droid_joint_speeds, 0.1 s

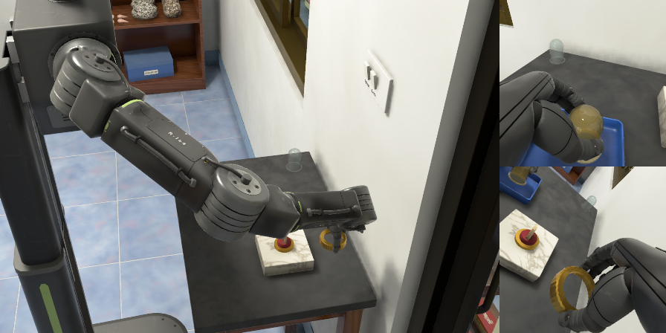R joints 60 49 -87 70 118 -48 -77, 528 -249 159, 0 0 -100, 23 97 0, 49, tips 13 9 105, 18 71 105, 3 70 105, -11 62 102, -23 65 92. L joints -13 22 -49 100 -51 -47 133, 352 43 67, 41 -54 -73, -80 -60 0, 33, tips 13 -15 104, 17 -60 105, 3 -61 106, -11 -57 102, -23 -56 92. Torso joints 919. Base. Camera 127 -1109 1088, 19 76 -62, 97 -24 0

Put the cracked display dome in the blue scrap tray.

[0.00, 0.00, 0.00, 0.00, 0.00, 0.00, 0.00, 0.58, 0.000, 0.000, 0.000, 0.000, 0.000, 0.000, 0.000, 0.000, 0.000, 0.000, 0.000, 0.000, 0.000, 0.000, 0.000, 0.02, -0.07, 0.02, -0.18, -0.11, 0.10, 0.11, 0.78, 0.000, 0.000, 0.000, 0.000, 0.000, 0.000, 0.000, 0.000, 0.000, 0.000, 0.000, 0.000, 0.000, 0.000, 0.000, 0.000, 0.000, 0.000, 0.00]
